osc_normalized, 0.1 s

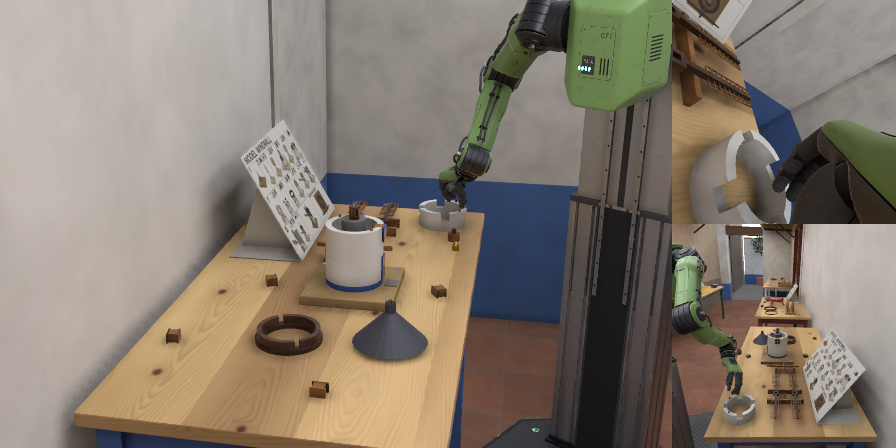R -20 -448 887, -45 -9 -89, -25 -94 22, 32, tips 15 23 124, 24 71 125, 6 71 125, -10 40 66. Base. Camera 1884 894 1643, -69 -65 -34, -68 73 0

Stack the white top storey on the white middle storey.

[0.005, -0.004, -0.035, 0.013, -0.007, 0.000, 0.32, 0.000, 0.000, 0.000, 0.000, 0.000, 0.000, 0.000, 0.000, 0.000, 0.000, 0.000, 0.000, 0.000, 0.000, 0.000]
